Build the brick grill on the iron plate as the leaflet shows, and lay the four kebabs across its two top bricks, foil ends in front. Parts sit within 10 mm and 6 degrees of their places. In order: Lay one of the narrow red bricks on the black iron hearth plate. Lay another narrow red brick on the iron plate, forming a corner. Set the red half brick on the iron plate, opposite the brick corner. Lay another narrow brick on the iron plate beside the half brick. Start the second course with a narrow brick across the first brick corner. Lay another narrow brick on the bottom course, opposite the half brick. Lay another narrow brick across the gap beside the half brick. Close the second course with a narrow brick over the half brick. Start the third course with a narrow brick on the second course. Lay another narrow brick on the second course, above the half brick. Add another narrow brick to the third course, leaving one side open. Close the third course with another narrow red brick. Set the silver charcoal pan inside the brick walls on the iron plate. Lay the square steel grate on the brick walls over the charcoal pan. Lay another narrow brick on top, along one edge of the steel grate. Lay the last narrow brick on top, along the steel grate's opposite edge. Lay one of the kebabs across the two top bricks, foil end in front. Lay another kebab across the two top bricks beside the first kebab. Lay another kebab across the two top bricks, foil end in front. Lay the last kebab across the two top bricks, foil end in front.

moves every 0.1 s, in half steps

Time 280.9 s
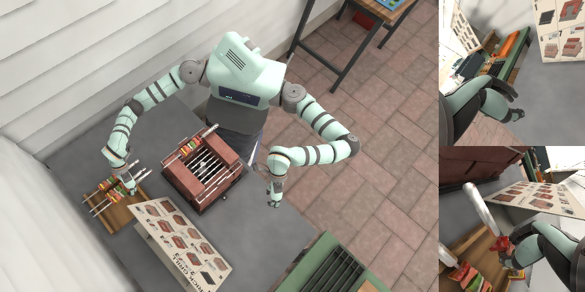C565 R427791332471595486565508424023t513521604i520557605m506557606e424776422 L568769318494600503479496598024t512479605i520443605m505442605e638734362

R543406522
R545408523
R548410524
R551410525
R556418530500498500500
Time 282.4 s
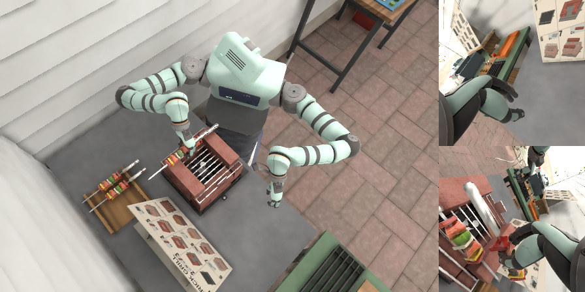C565 R487753361470594485565509425023t513521604i520557605m506557606e426743413 L568769318494600503479496598024t512479605i520443605m505442605e637734362

R588498543e539474457
R569496535e535480463
R548496524e528486472
R525498514
hold
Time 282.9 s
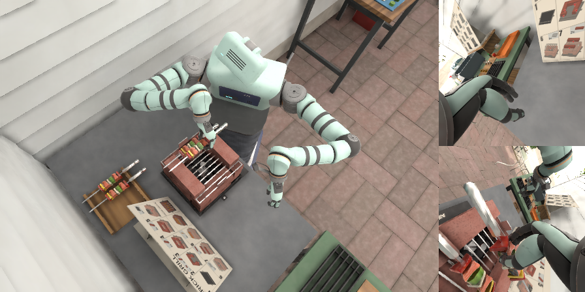C565 R504753368471595486565509425023t513521604i520557605m506557606e434736406 L568769318494600503479495598024t512479605i520443605m505442605e637734361

hold
hold
R500524504
R501552504
R500560504
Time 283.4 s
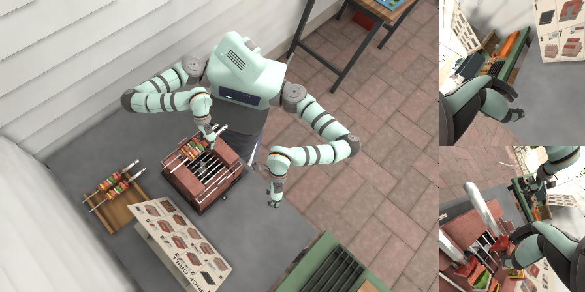C565 R504759368471595486566509425023t513521604i520557605m506557606e433740406 L568769318494600503479496598024t512479605i520443605m505442605e637734362

R499556503e497558493
R499542503e500548494
R500524504
R500510504
hold
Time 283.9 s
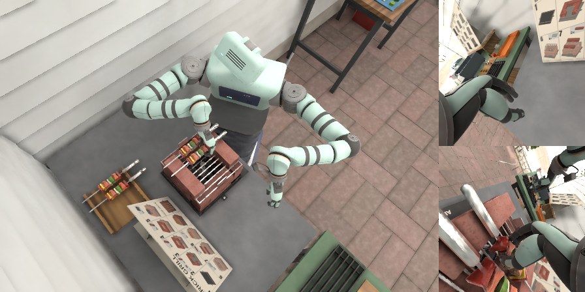C565 R504770368471595486566509425023t513521604i520557605m506557605e432749405 L568769318494600503479496598024t512479605i520443605m505442605e637734362

hold
R499498503
Rt501506499i500497500m499496499
Rt500502500i500499500m500499500
R499496503t500499500i500501500m500501500
Rt500499500i500501500m500502500
R499494503t500498500i500502500m500502500
R499492503t500498500i500503500m500503500
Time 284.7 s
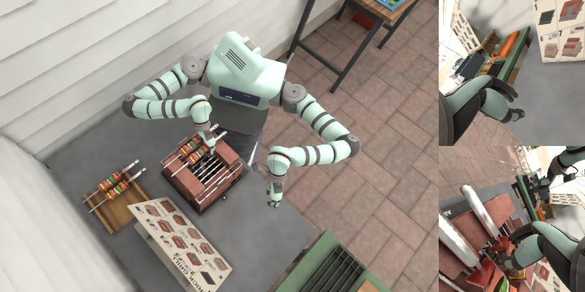C565 R504769368471595486566509425028t513518605i520558606m505559606e432748405 L568769318494600503479495598024t512479605i520443605m505442605e637734362

R499486503t500495500i500506500m500506500
R499466503
R497446503t500497500m500503500
R485438499t500499500
R467440493t500501500
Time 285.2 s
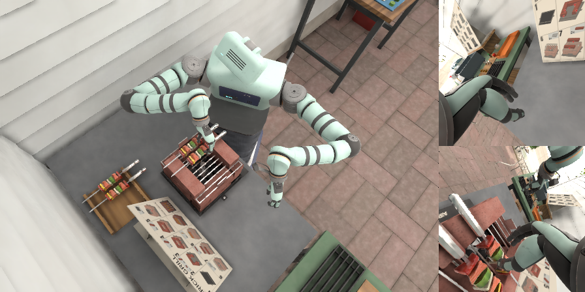C565 R502758367471595486566509425037t512514605i520564606m505564606e432741407 L569769318494600503479496598024t512479605i520443605m505442605e637734362

R439464485e474512527
R414490477e464542535
R402502474
R399504472
R400502474
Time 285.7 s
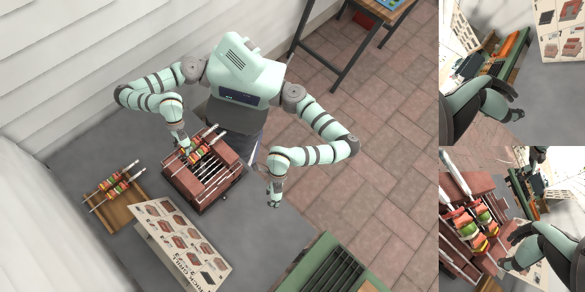C565 R478756360472595486566508425036t513515605i520564606m505564606e423747418 L568769318494600503479496598024t512479605i520443605m505442605e637734362

R400504474e480538531
R400510474e486540525
R402516474e490538519
R406530474e495542515
R412544476e498548511
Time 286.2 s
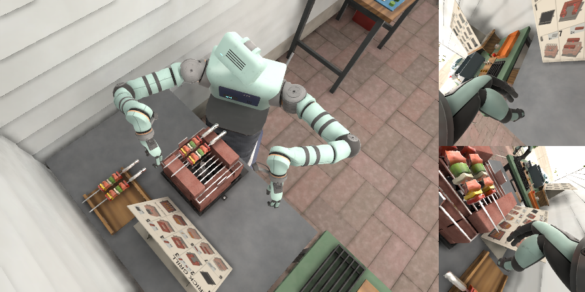C565 R451762352472595486566508425036t513515605i520564606m505564606e418757427 L568769318494600503479496598024t512479605i520443605m505442605e637734362

R419558480
R428570481
R433574481
R433574481
R433576481
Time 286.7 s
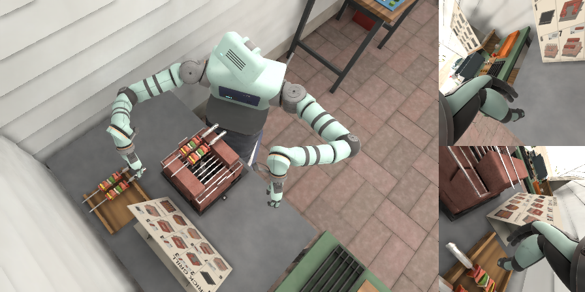C565 R431781346472595486566508425036t513515605i520564606m505564606e418771432 L568769318494600503479496598024t512479605i520443605m505442605e638734362

R433576483e518552491
R436574484
R440572484500500500500
R456558487
R473540491
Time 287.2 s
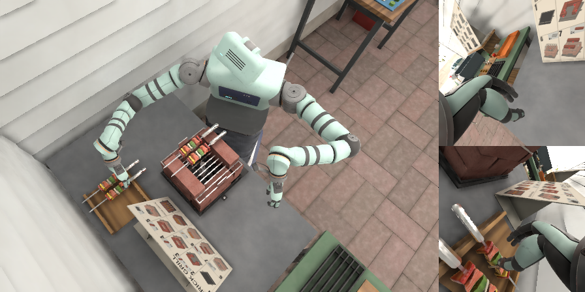C565 R416800341472595486566508425036t513515605i520564606m505564606e421781431 L568769318494600503479496598024t512479605i520443605m505442605e638734362

R489520498
hold
R501498502
hold
R499500503
R499520503
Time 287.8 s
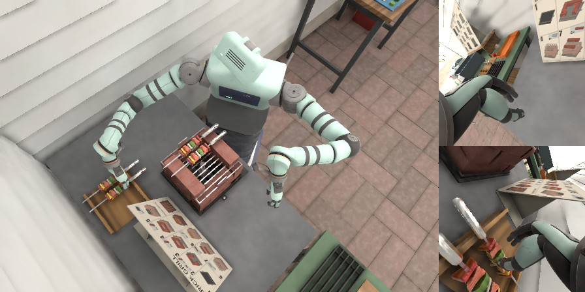C565 R415802341472595486566509425036t513515605i520564606m505564606e422782431 L568769318494600503479496598024t512479605i520443605m505442605e638734362

R499542503498500501500t500503500i500496500m500496500
R497546503t500505500i500493500m500494500
R499538503t500505500
R501520502t500505500i500493500m500494500
Rt500501500i500498500
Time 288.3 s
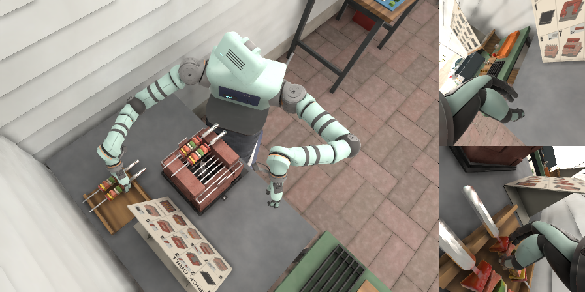C565 R415812341471595485566508425026t513519605i520558606m505558606e424787432 L568769318494600503479496598024t512479605i520443605m505442605e638734362

Rt500504499i500496499m500498499
Rt501509498i499495498m500497498
hold
Rt501510498i499495499m500496499
Rt501509498
Rm500496499
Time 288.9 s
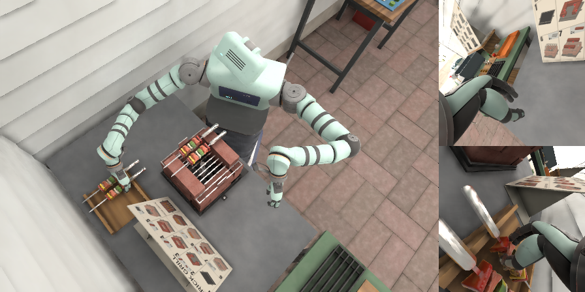C565 R415813341471595485566508425023t513521604i520557606m505557605e424788432 L568769318494600503479496598024t512479605i520443605m505442605e637734362

hold
hold
R499470503
R500440504
R508414505
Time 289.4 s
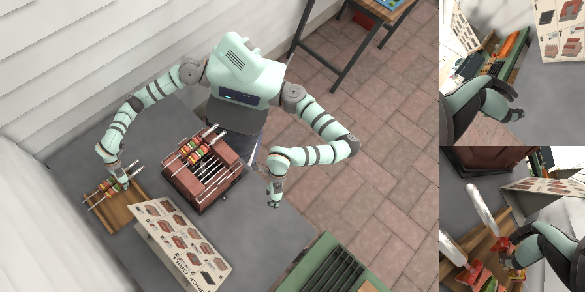C565 R415804341471595485566508425023t513521604i520557606m506557605e422784432 L568769318494600503479496598024t512479605i520443605m505442605e638734362

R520398507
R536396510e494456479
R552404512
R561410513
R568414515
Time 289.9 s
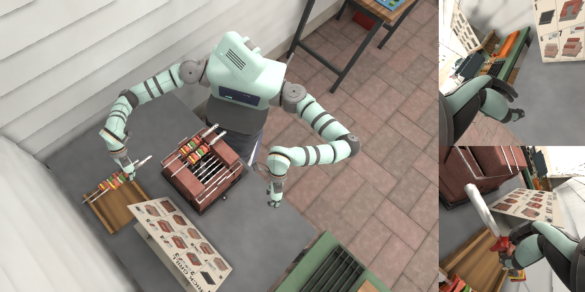C565 R428778343471595485566509425023t513521604i520557606m506557605e419772429 L568769318494600503479495598024t512479605i520443605m505442605e638734362

R573416517
R576420518
R577422517
R579426517
R588440517e517462461
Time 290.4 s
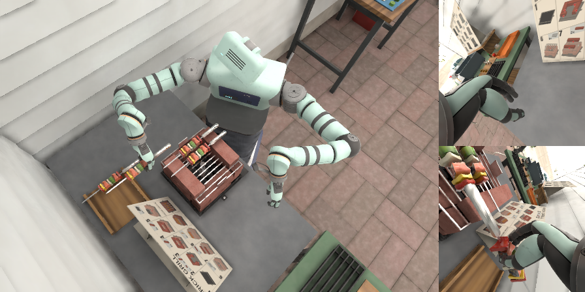C565 R450758347471594485566509425023t513521604i520557606m506557605e419757424 L568769318494600503479496598024t512479605i520443605m505442605e637734362

R596454521499498498500
R602468520
R605480522
R607488523
R607492523e539480446
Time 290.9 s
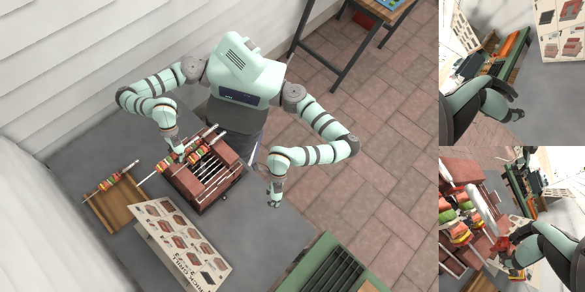C565 R478752353471594485566509425023t513521604i520557606m506557605e425747415 L568769318494600503479496598024t512479605i520443605m505442605e637734362

R607492523
R607494523
R605494522499498498500
R600496521
R578504519e550492457
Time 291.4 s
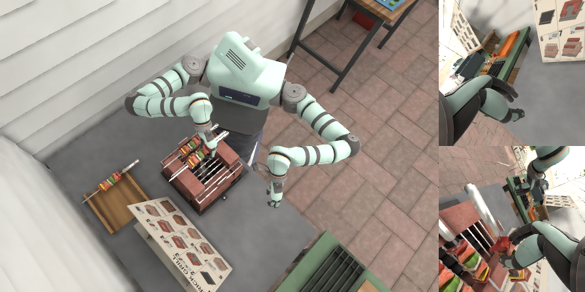C565 R507751358471594485567508426023t513521604i520557606m506557605e438738402 L568769318494600503479496598024t512479605i520443605m505442605e637734362

R552510512
R524508508
hold
hold
hold
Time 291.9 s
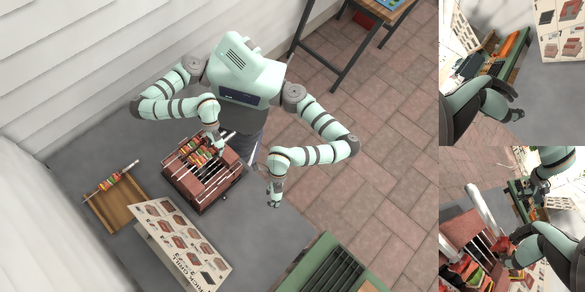C565 R512753359472595485567508426023t513521604i520557606m506557605e442737398 L568769318494600503479495598024t512479605i520443605m505442605e637734362

R500524504500498500500
R500552504
R500562504502498499500
R497558503
R499542503
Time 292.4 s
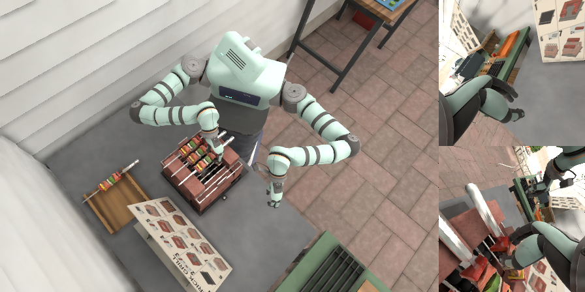C565 R512767359472595485568509427023t513521604i520557606m506557605e440747398 L568769318494600503479495598024t512479605i520443605m505442605e637734362

R500524504e502532495
R500510504
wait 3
Rt500506499i500496499m500497499
R499496503t500502500i500499500m500499500
Rt500499500i500501500m500501500
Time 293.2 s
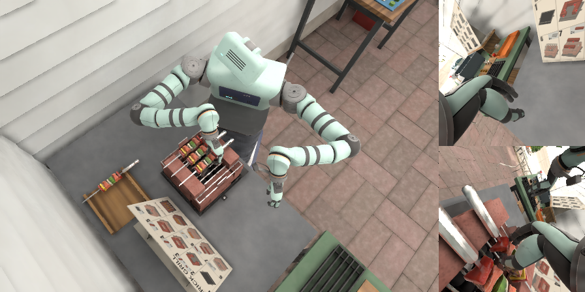C565 R512770359472595485568509427024t513520605i520557606m506557605e440750398 L568769318494600503479496598024t512479605i520443605m505442605e637734361

R499494503t500499500i500502500m500502500
R497492503t500498500i500502500m500502500
R497486503t500498500i500503500m500503500
R500466504t500495500i500506500m500505500
R497446503
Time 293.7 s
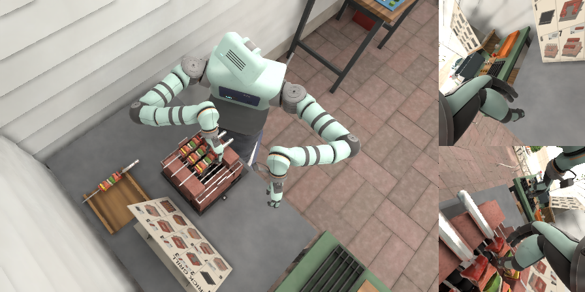C565 R512765359472595485568509427033t512516605i520562606m506562605e440747398 L568769318494600503479496598024t512479605i520443605m505442605e637734361

R485436501t500497500
R468440501t500499500i500501500 L501496504
R437464499e470504527 L515494499
R411488496500502500500t500501500e453530540 L529492493
R397500495e449536550 L539490489
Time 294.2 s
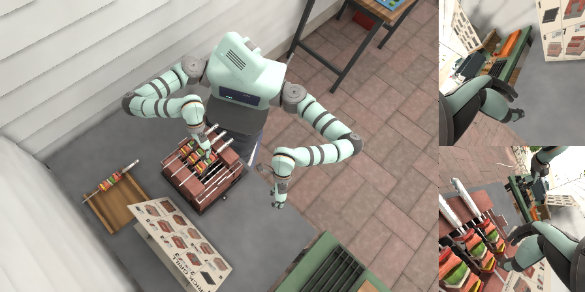C565 R496755358472595485567508427036t512515605i520564606m506563605e433743405 L573768317494600503479495598024t512479605i520443605m505442605e640734363

R395502495e452536553 L541490489
R396502497e458532553 L542490488
R396502497e465532548 L543492490
R395502495499502503500e471530546 L537490490
R395508495e476528544 L529492493
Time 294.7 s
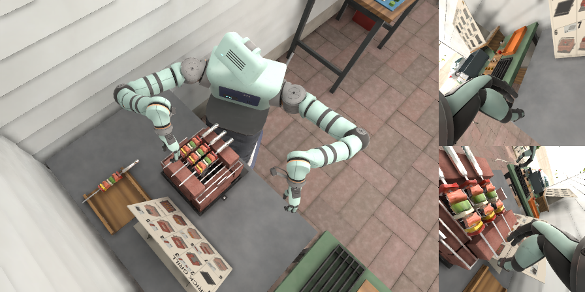C565 R467757356472595485567508426036t512515605i520564606m506563605e421751421 L584766313494600503479495598024t512479605i520443605m505442605e648735369

R400518496500502500500e481532540 L516494498
R402530495500502500500e487538533 L504496500
R406544496e490544530
R413554497e494548528
R418562498501502502500e498550522
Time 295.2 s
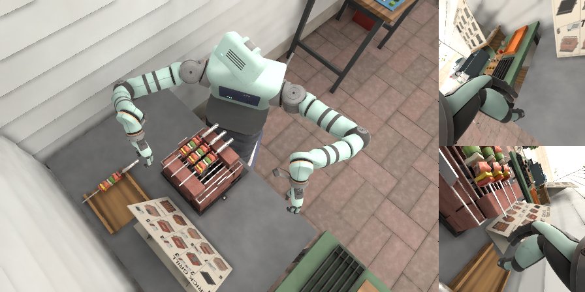C565 R442768354472595485566508426036t512515605i520564606m506563605e416762433 L586766312494600503479496598024t512479605i520443605m505442605e649734370

R421564496
R421566496
R421566496
R424566497498502501500
R424568497
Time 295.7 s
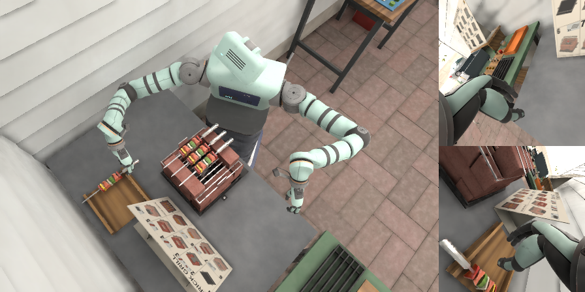C565 R420787352472595485566508425036t512515605i520564606m506563605e416774440 L586766313494600503479496598024t512479605i520443605m505442605e649734370

R424568497e515542490
R430564497e518538485
R447552497501502502500
R467536498
R485518501 L500496504
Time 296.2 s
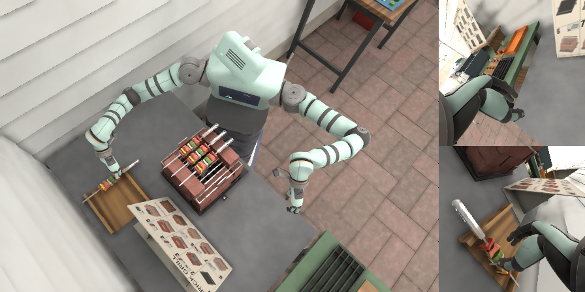C565 R405801351471595486565509425036t512515605i520564606m506563605e419782439 L586766313494600503479495598024t512479605i520443605m505442605e649734370

hold
R501498502
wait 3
L497496503
hold
L497496503
hold
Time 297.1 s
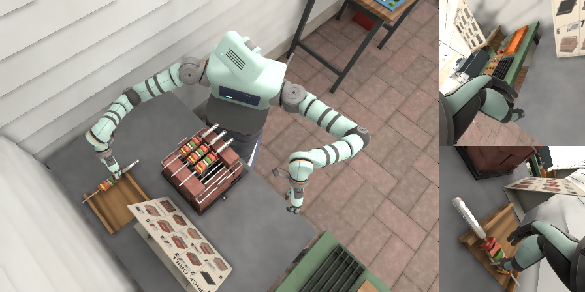C565 R405801351471595486565509424036t512515605i520564606m506563605e419782439 L586766313494600503479496598024t512479605i520443605m505442605e649734370

hold
R500522500500496500500
R501548497499494498500t500503500i500496500m500497500
R500552500t500509500i500493500m500495500
R501540502t500505500m500495500
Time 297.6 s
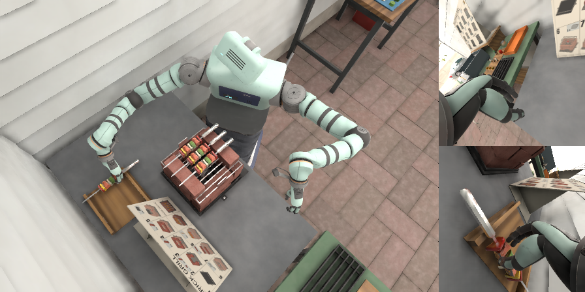C565 R405811351472595485567508426028t512519605i520560606m506560605e421786439 L586766313494600503479495598024t512479605i520443605m505442605e649734370

R500522504t500505500i500493500m500495500
Rt500498500i500498500m500494500
Rt500502499i500497499m500499499
Rt501507499i499496499m500498499
Rt501511498i499496499
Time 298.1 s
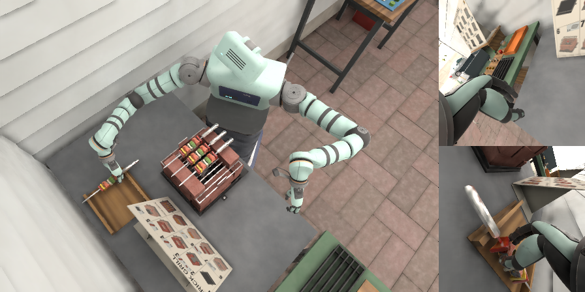C565 R405813351472595485567508426024t512520605i520557606m506557605e421788440 L586766313494600503479496598024t512479605i520443605m505442605e649734370

hold
Rt501510498i500495499m499497499
Rt501509498
hold
hold
R501470502
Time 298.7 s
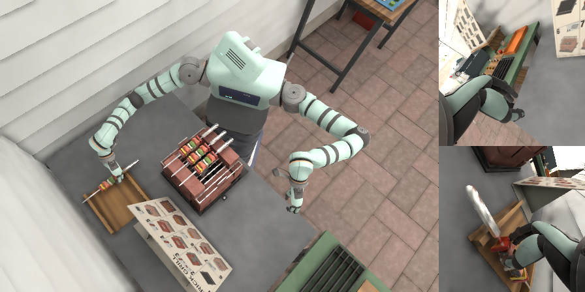C565 R405812351472595485567508426023t512521604i520557606m505557605e421788440 L586766313494600503479496598024t512479605i520443605m505442605e649734370

R505440502
R519418504
R536406503
R555406502e491462482
R568412504500498500500e494466479 L499498503
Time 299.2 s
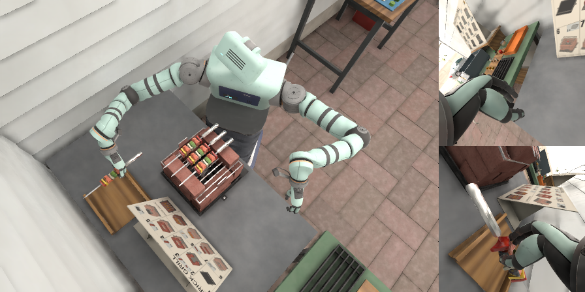C565 R415789351472595485567508426023t512521604i521557606m505558605e418778438 L586766313494600503479496598024t512479605i520443605m505442605e649734370

R574418503
R576420503
R574418503
R574418503
R578420502
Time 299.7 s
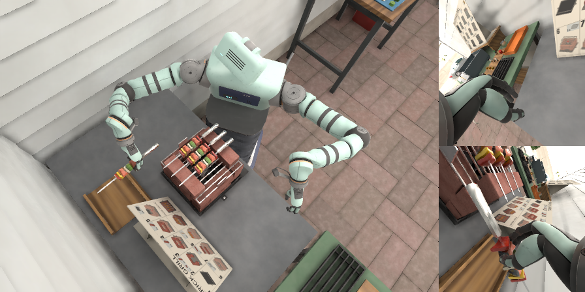C565 R436768351471595485567509427023t512521604i521557606m505558605e416764433 L586766313494600503479496598024t512479605i520443605m505442605e649734370

R581424503
R587434503e517458450
R593446503e524468446
R600462502
R605476505
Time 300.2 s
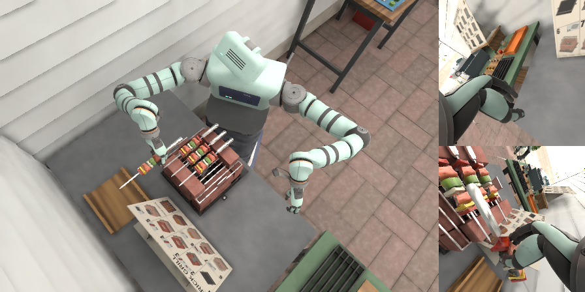C565 R462754351471595485567509427023t512521604i521557606m505558605e420752422 L586766313494600503479496598024t512479605i520443605m505442605e649734370

R607486504497498499500
R608490501
R608492503e548484434
R608494503e554484434
R608496503e561482436
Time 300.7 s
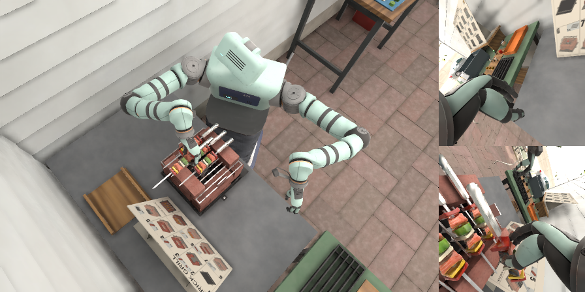C565 R493752351471594484568509427023t512521604i521557606m505558605e431745407 L586766313494600503479496598024t512479605i520443605m505442605e649735370

R607494504e565478441
R607496504i499494498m501496499e570480443
R600498504500498500500e572484448
R579506504
R553510503
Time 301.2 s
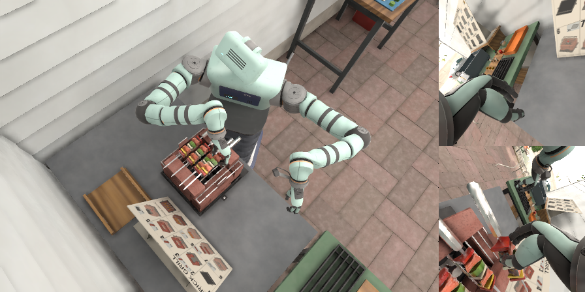C565 R519753352470594485568509427023t512521604i520557605m506557605e449738394 L586766313494600503479496598024t512479605i520443605m505442605e649734370

R525506503
hold
R497498503
R497498503499500498500
hold
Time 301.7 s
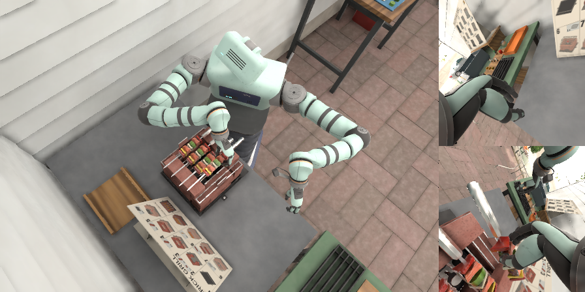C565 R520754352472595484568508427023t512521604i520557605m506557605e451738392 L586766313494600503479496598024t512479605i520443605m505442605e649734370

R499500503
R499522503
R498548501
R496558501
R497554503
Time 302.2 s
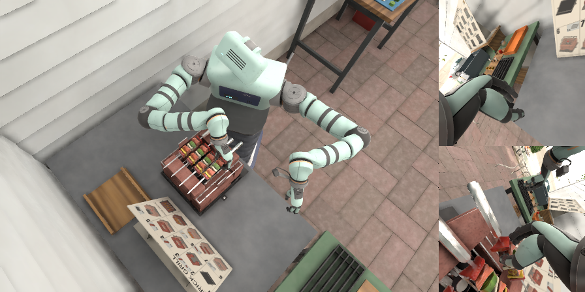C565 R520765351472595484568508427023t512521604i520557605m506557605e449745392 L586766313494600503479495598024t512479605i520443605m505442605e649734370

R500540504e500544496
R500522504
R499508503
R499500503
hold
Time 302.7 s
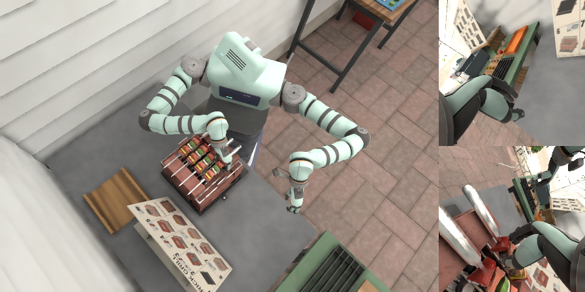C565 R520770351471595484568508427023t512521604i520557605m506557605e449751392 L586766313494600503479496598024t512479605i520443605m505442605e649734370

hold
Rt501506498i499496499m499498499
R499496503t500502500i500499500m500499500
R499494503t500499500i500501500m500501500
Rt500499500i500502500m501502500
R499492503t500499500i500502500m500502500
R499486503t500498500i500503500m500503500
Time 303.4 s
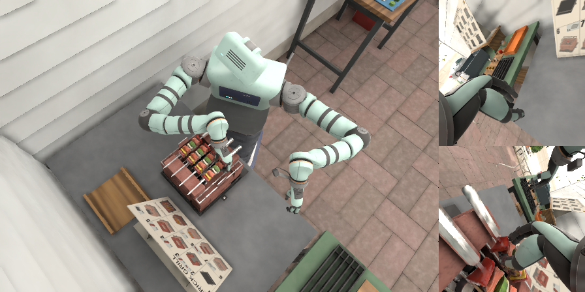C565 R520769351472595484568508427027t512519605i520559605m506559605e449750392 L586766313494600503479496598024t512479605i520443605m505442605e649734370

R498472505t500495500i500505500m500505500
R498454507t500496500m500504500
R502434512m499503500
R504422522
R510428543e510444505
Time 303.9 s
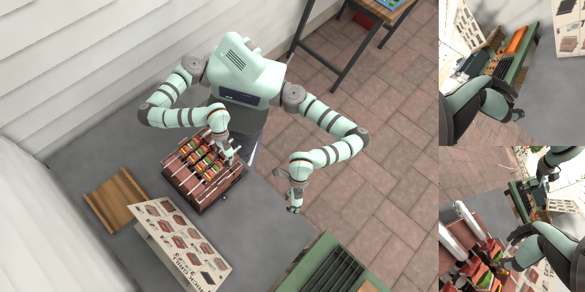C565 R521756353472595484568508427036t512515605i520563605m506564605e450738393 L586766313494600503479496598024t512479605i520443605m505442605e649734370

R517438562t501500500e509448507
R519446570
R517452566
R514464553
R509476535
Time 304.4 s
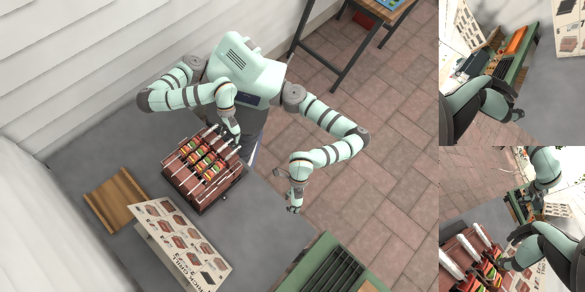C565 R526742369471594484568508427036t513515605i520564605m505564605e452722397 L586766313494600503479496598024t512479605i520443605m505442605e649734370

R503486518
hold
hold
hold
hold
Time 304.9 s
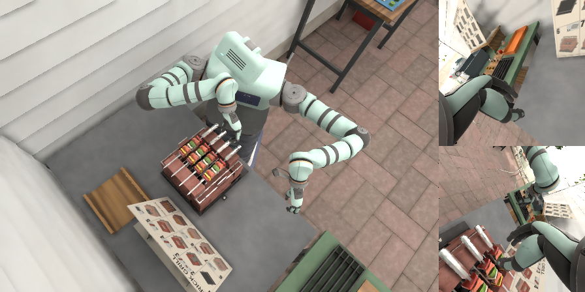C565 R526741371472595484568508427036t513515605i520564605m505564605e452720398 L586766313494600503479496598024t512479605i520443605m505442605e649734370

hold
hold
hold
hold
hold
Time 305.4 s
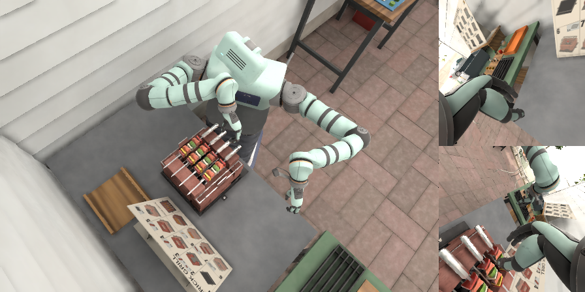C565 R526741371472595484568508427036t513515605i520564605m505564605e452720398 L586766313494600503479496598024t512479605i520443605m505442605e649734370

done
